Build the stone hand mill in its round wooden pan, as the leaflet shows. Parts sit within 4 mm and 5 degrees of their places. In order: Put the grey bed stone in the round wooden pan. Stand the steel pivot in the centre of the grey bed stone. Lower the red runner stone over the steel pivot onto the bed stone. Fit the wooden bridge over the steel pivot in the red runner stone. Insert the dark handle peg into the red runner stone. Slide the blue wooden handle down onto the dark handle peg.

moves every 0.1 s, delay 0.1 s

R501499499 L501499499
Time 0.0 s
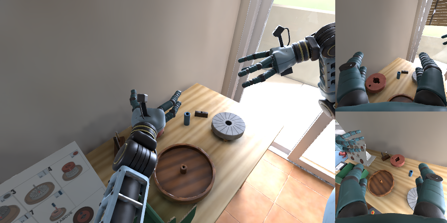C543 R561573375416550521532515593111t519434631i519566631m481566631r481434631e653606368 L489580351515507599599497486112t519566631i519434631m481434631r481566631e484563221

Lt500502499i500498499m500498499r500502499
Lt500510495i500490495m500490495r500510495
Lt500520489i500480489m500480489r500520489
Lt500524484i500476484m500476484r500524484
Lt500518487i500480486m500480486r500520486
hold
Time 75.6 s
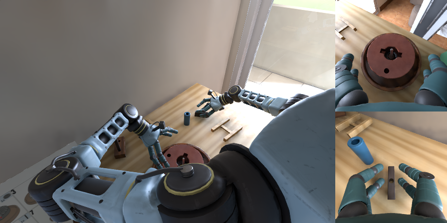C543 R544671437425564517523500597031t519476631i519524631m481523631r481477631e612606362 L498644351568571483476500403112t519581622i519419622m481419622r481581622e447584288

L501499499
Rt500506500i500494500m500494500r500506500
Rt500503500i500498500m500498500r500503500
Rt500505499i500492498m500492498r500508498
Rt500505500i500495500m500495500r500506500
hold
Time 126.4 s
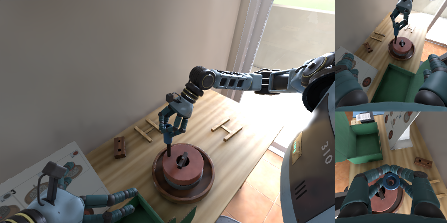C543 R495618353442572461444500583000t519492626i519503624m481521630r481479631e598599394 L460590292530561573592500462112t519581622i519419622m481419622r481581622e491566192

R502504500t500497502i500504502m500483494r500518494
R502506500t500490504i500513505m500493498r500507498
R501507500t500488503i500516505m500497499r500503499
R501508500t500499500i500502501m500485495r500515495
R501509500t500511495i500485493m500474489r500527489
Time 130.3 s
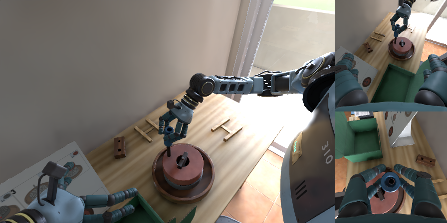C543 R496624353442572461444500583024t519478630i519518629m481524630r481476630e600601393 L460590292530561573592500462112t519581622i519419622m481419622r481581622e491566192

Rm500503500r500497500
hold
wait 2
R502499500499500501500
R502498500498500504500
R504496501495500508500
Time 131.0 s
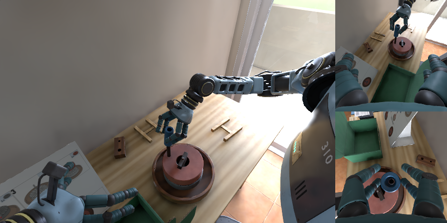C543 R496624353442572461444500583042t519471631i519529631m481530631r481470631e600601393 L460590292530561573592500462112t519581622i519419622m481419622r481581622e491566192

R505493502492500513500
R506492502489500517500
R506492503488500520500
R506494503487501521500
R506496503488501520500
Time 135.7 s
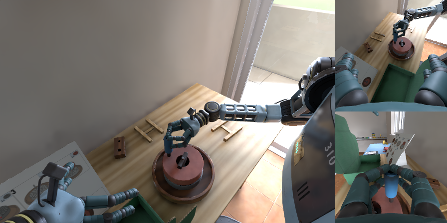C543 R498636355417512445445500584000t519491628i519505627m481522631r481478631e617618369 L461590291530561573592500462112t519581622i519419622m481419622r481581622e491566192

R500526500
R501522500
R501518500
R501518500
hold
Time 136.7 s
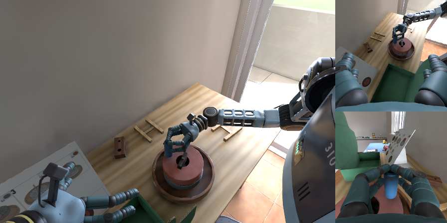C543 R498640356417511445445499583000t519491628i519506627m481522631r481478631e616619366 L461590291530561573592500462112t519581622i519419622m481419622r481581622e491566192

hold
R500502500
R500501500
hold
R500500500
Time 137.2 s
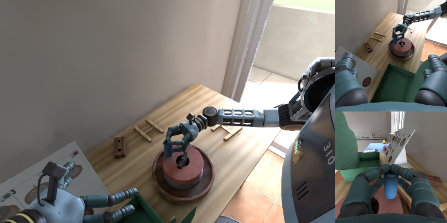C543 R497640356417511445445499583000t519491628i519505627m481521631r481478631e616619366 L461590292530561573592500462112t519581622i519419622m481419622r481581622e491566192

R501500500500500500500
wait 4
Rt500499501i500502501m500488496r500514496
Rt500492502i500510503m500496498r500506498
Rt500484503i500520504m500504500r500497500
Rt500482502i500522504m500507500r500493500
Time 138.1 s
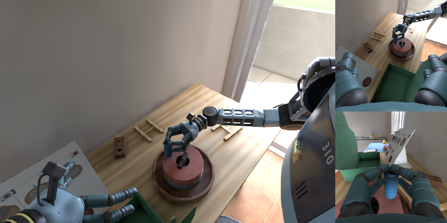C543 R498640356417511445445499583013t519484630i519513629m481523631r481477631e616619367 L461590292530561573592500462112t519581622i519419622m481419622r481581622e491566192

Rt499485501i500520502m500507500
Rt500492500i500514500
Rt500498500i500505500m500502500
R501500500t500501500i500499500
hold
hold
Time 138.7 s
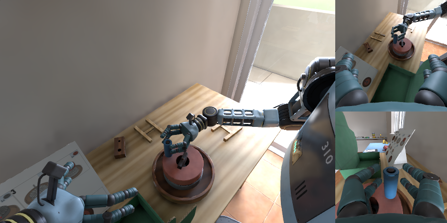C543 R497641356417511445445499583044t519470631i519531631m481529631r481471631e616619366 L461590292530561573592500462112t519581622i519419622m481419622r481581622e491566192

L501500500
R501499500
R501497500
R501493500
R501486499
R502478499499500500500
R502475499t500512500i500488500m500488500r500513500
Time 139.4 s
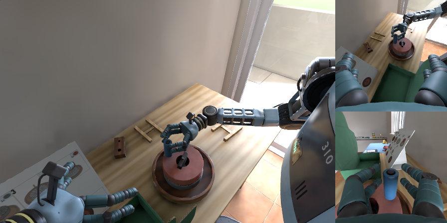C543 R497638356417511445445499584042t519471631i519529631m481529631r481471631e617618368 L460590292530561573592500462112t519581622i519419622m481419622r481581622e491566192

R502479500
R501486500t500512500i500488500m500488500r500513500
Rt500502499i500495498m500494498r500507497
Rt500511495i500480491m500478490r500523489
Rt500528485i500460474m500459473r500542472
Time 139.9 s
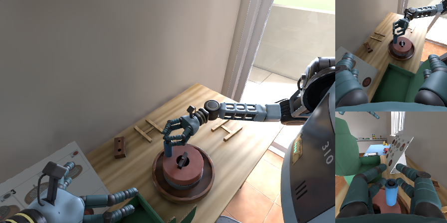C543 R498631356417511445445500584017t519484631i519517631m481518631r481482632e618616370 L461590292530561573592500462112t519581622i519419622m481419622r481581622e491566192

Rt500533478i500456463m500456463r500544462
Rt500523485i500469474m500466472r500533472
Rt500490505i500513507m500512506r500488506
Rt500492504i500510505m500508504r500492504
hold
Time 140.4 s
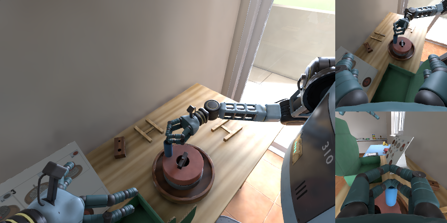C543 R498631356417511445445500583000t519490629i519505627m481508628r481494627e618617370 L460590292530561573592500462112t519581622i519419622m481419622r481581622e491566192

Rt500496501i500509503m500507502r500491503
Rt500498501m500504502r500493503
Rt500499501r500494503
R501498500t500495501i500507501m500506501r500490502
R501496500t500495500r500490501
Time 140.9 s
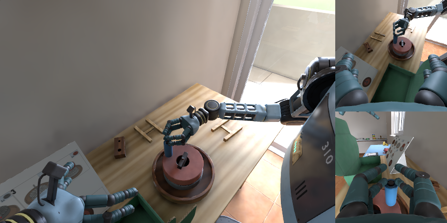C543 R497631356417511445445500583017t519483631i519516631m481517631r481482632e618617370 L460590292530561573592500462112t519581622i519419622m481419622r481581622e491566192

R501495499r500493500
R501495499t500499500r500500499
Ri500500499m500500499r500504499
Ri500499500
hold
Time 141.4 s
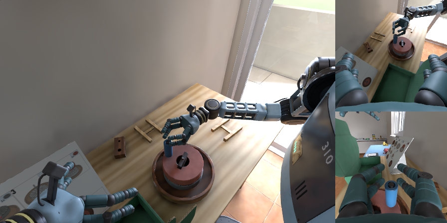C543 R497629355417511445445500583024t519479631i519520631m481520631r481478632e618616371 L460590292530561573592500462112t519581622i519419622m481419622r481581622e491566192

R500499500
Rt500506500i500495500m500496501r500506500
Ri500495500
hold
Rt500504498i500495498m500495498r500506498
Rt500501500i500499500m500498500r500501500
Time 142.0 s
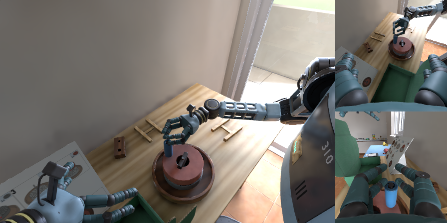C543 R497629355417511445445500583014t519485631i519516631m481517631r481484631e618616371 L460590292530561573592500462112t519581622i519419622m481419622r481581622e491566192

hold
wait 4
R502501499
R502503499
R501506499
R501509500
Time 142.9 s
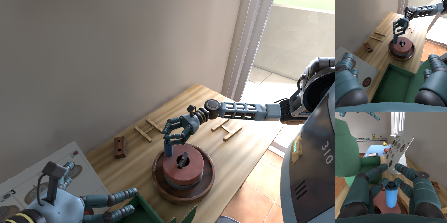C543 R497630355417511445445500583012t519486631i519515631m481515631r481486631e618616370 L460590292530561573592500462112t519581622i519419622m481419622r481581622e491566192

R501510500
R502510500
R502512500
R501514501
R500516501
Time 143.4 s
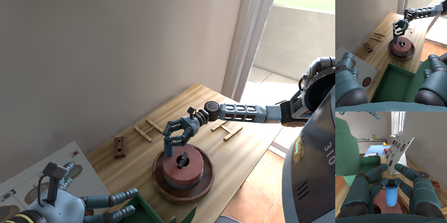C543 R498632355417510445445500583012t519486631i519515631m481515631r481485631e617617369 L461590291530561573592500462112t519581622i519419622m481419622r481581622e491566192

R500515501
R501514501
Rr500501499
hold
R500512501m500499500
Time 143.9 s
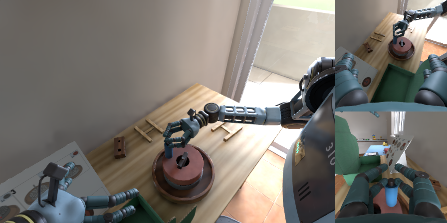C543 R498634355417509445445499583012t519486631i519515631m481515631r481485631e617618368 L461590291530561573592500462112t519581622i519419622m481419622r481581622e491566192

Rr500501500
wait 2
Rt500488500i500511500m500512500r500489500
R500510501t500484500i500516500m500519499r500481500
R500508500m500522499r500478500
R500503500m500518499r500482499
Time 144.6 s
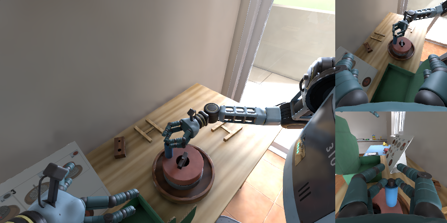C543 R498634355417510445445499584030t519476632i519523631m481522631r481479631e617618368 L461590291530561573592500462112t519581622i519419622m481419622r481581622e491566192

R501491499m500504500r500496500
R504489498t500496500i500504500m500500501r500500501
R505487500501500499500m500497501r500502501
R506485503501500498500t500493500i500506500m500502500r500498500e507489513
R511480508503500494500i500505500
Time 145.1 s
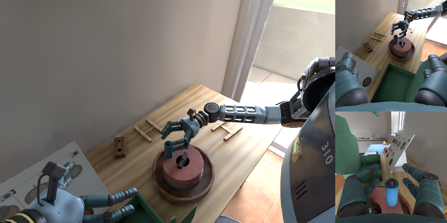C543 R498633355417512445445500584049t519467631i519533631m481535631r481465631e619616370 L461590291530561573592500462112t519581622i519419622m481419622r481581622e491566192

R518475511505500491500i500504500
R525472514508500487500
R528473515509500485500t500495500i500506500m500506500r500494500
R528475515510500483500t500494500i500506500r500494500
R526477515510500483500
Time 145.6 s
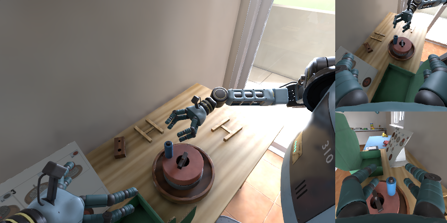C543 R505623360420528448445500584060t519462631i519538631m481538631r481462631e626603383 L461590292530561573592500462112t519581622i519419622m481419622r481581622e491566192

R524480513510499483500i500503500
R522482512509499485500
R516487508507499489500
R511492505505500493500
R505496502
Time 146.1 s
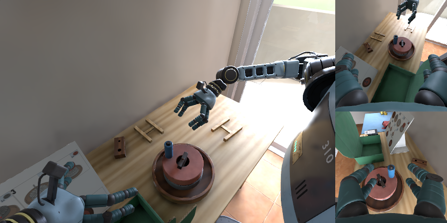C543 R515616367429553453445500584069t519457631i519543631m481542631r481458631e631582395 L460590292530561573592500462112t519581622i519419622m481419622r481581622e491566192

hold
hold
hold
R498505498500499500500t500504500i500495500m500495500r500505500
R494513497500497500500
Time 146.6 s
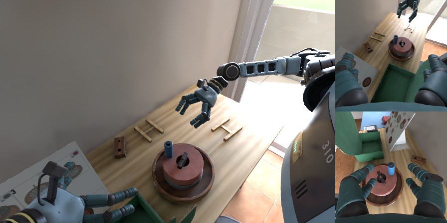C543 R516615367431556455445500584069t519457631i519543631m481542631r481458631e631580395 L460590292530561573592500462112t519581622i519419622m481419622r481581622e491566192

R487528495500495500500t500504500m500495500r500505500
R480541494500492500500t500504500i500495500m500495500r500505500
R476548491500491500500t500505500i500495500m500496500r500504500
R474549487500491500500t500501500i500499500m500499500r500501500
R475545483500494500500t500510498i500484497m500484497r500516497
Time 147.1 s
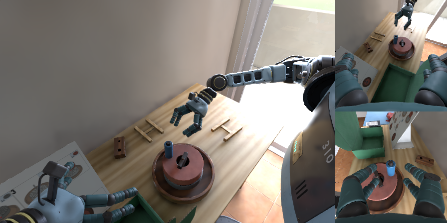C543 R509629365436556448437500578055t519464631i519536631m481536631r481465631e622587397 L460590292530561573592500462112t519581622i519419622m481419622r481581622e491566192

R476540481t500501500i500498500m500498500r500502500
R478535480t500501500i500501500r500499500
R480531482t500497501m500506501r500494501
R483525484t500499500
R486520486
